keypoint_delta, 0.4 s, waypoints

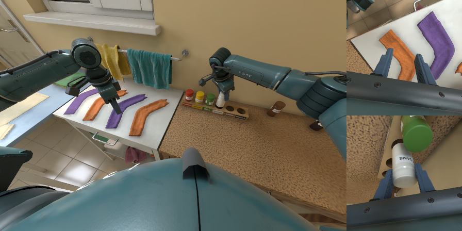R 256 383 458, 40 91 11, -27 0 96, 41. L -233 339 330, 0 100 0, -60 0 80, 43. Base. Camera 1273, 0 76 65, 100 0 0

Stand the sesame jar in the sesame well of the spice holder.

R501505499500501505502501496 L500500500 B500500500
